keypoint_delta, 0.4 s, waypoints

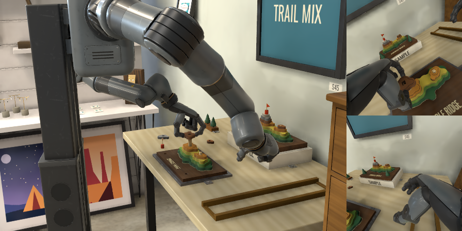R 222 446 1129, -24 74 63, 94 0 35, 64, tips 17 6 124, 27 87 125, 6 87 125, -13 41 66. L 44 475 1399, 4 98 -18, -96 -1 -29, 21, tips 17 -20 108, 26 -71 109, 6 -45 64, -13 -42 57. Base. Camera 566, -1 27 96, 100 3 0

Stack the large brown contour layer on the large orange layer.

R500500500505500501496499498t500500500i500500500m500500500r500500500 L501509497512501509484501501t501493498i500508498m500500500r500501500 B500500500
